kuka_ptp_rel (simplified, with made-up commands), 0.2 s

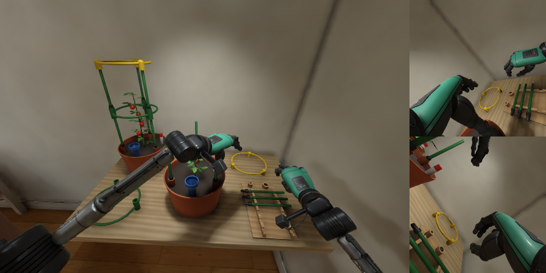R joints -3 34 4 121 -5 -30 19, 560 -335 169, 69 -26 -67, 72 22 66, 20, tips 15 30 124, 23 65 125, 7 64 126, -10 40 66, -21 40 59. L joints 65 17 -53 98 44 -51 12, 572 -123 263, 30 -36 -88, -55 69 -47, 96, tips 15 9 124, 21 -102 125, 4 -103 125, -13 -103 122, -27 -98 105. Torso joints 202. Base. Head -4 19. Camera 171 -7 576, 87 -7 -48, -7 -100 1

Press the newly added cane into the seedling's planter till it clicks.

R: PTP_REL {A1 -4.90, A2 -2.35, A3 3.64, A4 -2.66, A5 2.92, A6 5.18, A7 3.17}
R: GRIP(19.6)
L: PTP_REL {A1 0.47, A2 -0.20, A3 0.15, A4 0.06, A5 0.13, A6 -0.55, A7 0.17}
